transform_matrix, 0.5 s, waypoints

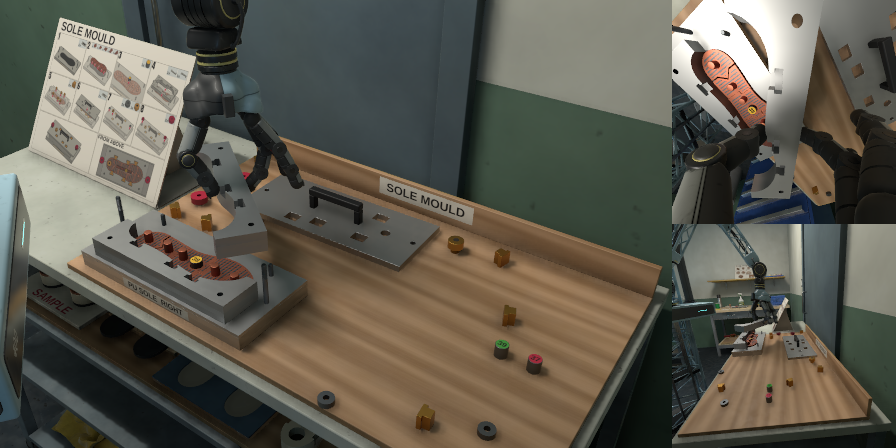R 461 327 178, 0 -14 -99, 100 0 0, 37, tips 0 -32 175, 30 95 176, 0 28 178, -30 97 176. Base. Camera 314 -640 729, 26 79 -55, 95 -32 0
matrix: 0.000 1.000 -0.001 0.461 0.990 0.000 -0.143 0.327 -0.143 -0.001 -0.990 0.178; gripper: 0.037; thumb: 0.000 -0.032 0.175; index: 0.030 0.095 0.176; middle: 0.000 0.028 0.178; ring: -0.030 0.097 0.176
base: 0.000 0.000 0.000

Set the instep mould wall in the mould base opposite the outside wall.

matrix: -0.504 0.861 0.067 0.424 0.852 0.509 -0.124 0.346 -0.141 -0.006 -0.990 0.149; gripper: 0.023; thumb: 0.000 -0.009 0.167; middle: 0.000 -0.006 0.163
